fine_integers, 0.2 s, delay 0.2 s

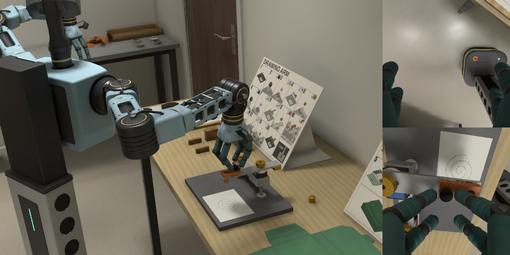R 216 -510 143, 3 8 -100, -92 39 0, 20, tips 19 -18 131, 19 18 131, -19 18 131, -19 -18 131. L 406 427 290, 0 0 -100, 0 -100 0, 112, tips 19 66 131, 19 -66 131, -19 -66 131, -19 66 131. Base. Camera -816 -1293 830, 68 61 -40, 64 -76 -8
21610,-50970,14288,-16998,25541,774,1975,1899,-1833,13138,1857,1763,13097,-1857,1764,13090,-1857,-1823,13124,40561,42663,28987,31404,26,-26,11170,1857,6611,13103,1857,-6615,13101,-1857,-6615,13101,-1857,6615,13100,0,0,0

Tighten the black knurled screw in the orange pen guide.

21639,-50967,14303,-16959,25570,770,0,1900,-1026,13018,1857,1013,12979,-1857,1012,12943,-1857,-1060,12976,40568,42650,28988,31390,27,-32,11170,1857,6612,13103,1857,-6616,13100,-1857,-6616,13100,-1857,6615,13100,-9,-14,-1
